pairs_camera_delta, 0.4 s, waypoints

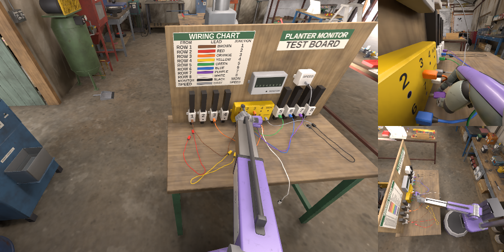R 448 -33 1183, 12 14 98, 99 -1 -12, 0, tips 6 37 123, 16 58 122, 7 32 69, -8 28 63, -17 31 56. Base. Camera 1692, 0 -74 -67

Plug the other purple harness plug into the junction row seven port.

position x=+3 y=+16 z=-60 rotation rx=-3.1 ry=-6.6 rz=-4.7 thumb thumb_x=+10 thumb_y=+23 thumb_z=-9 index index_x=+2 index_y=-15 index_z=-5 middle middle_x=+0 middle_y=-1 middle_z=+0 ring ring_x=-1 ring_y=+0 ring_z=-1 little little_x=+1 little_y=+0 little_z=+1
